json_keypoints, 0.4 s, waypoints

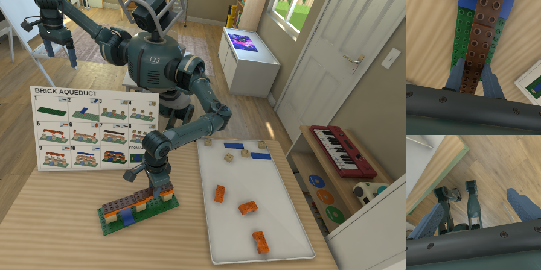R 359 -211 1075, 0 0 -100, 0 -100 0, 110. L 563 369 885, 1 0 -100, -57 -82 0, 31. Base. Camera 923 599 1526, -72 -22 -66, -42 89 17
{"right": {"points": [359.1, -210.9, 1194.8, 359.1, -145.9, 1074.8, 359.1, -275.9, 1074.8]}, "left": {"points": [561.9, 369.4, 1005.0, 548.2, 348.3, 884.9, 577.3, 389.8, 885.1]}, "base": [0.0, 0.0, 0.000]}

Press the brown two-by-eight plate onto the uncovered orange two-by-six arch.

{"right": {"points": [359.2, -211.1, 1194.3, 359.2, -146.1, 1074.3, 359.1, -276.1, 1074.3]}, "left": {"points": [562.4, 369.1, 995.3, 557.3, 360.6, 875.3, 568.9, 377.1, 875.3]}}
